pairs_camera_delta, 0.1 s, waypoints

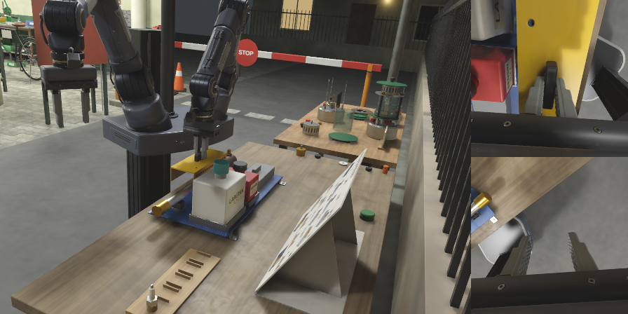R -382 -91 902, -7 94 35, -82 14 -56, 48. L -113 -8 1255, -7 93 35, -91 -21 37, 14. Base. Camera 592, 7 -94 -35

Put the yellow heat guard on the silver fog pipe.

R: position x=+0 y=+0 z=+0 rotation rx=-0.2 ry=-0.6 rz=-0.2 | L: position x=-1 y=+21 z=+8 rotation rx=+0.0 ry=-0.1 rz=-0.1 grip=-6 | base forward=+0 left=+1 turn_left=+0.0
